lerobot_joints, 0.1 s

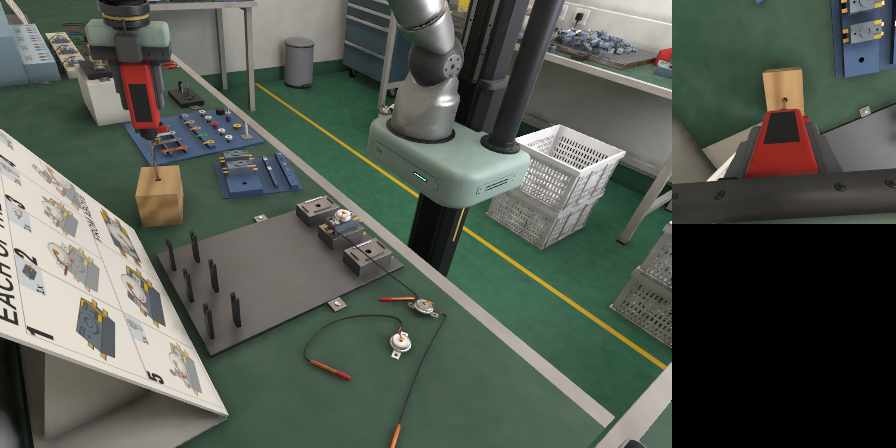R joints 5 35 -8 79 4 66 -82, 624 -106 222, 0 -2 -100, -94 35 0, 42. Torso joints 465. Base. Camera 772 632 503, -50 -63 -60, -82 57 8
{"j1.pos": 4.7, "j2.pos": 35.1, "j3.pos": -8.0, "j4.pos": 78.9, "j5.pos": 3.9, "j6.pos": 66.3, "j7.pos": -82.4, "grip.pos": 38, "t1.pos": 465.0, "forward.pos": 0.0, "left.pos": 0.0, "turn_left.pos": 0.0}

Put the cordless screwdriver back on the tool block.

{"j1.pos": 4.9, "j2.pos": 36.0, "j3.pos": -7.7, "j4.pos": 80.2, "j5.pos": 4.0, "j6.pos": 64.1, "j7.pos": -82.4, "grip.pos": 19, "t1.pos": 465.1, "forward.pos": 0.0, "left.pos": 0.0, "turn_left.pos": 0.0}
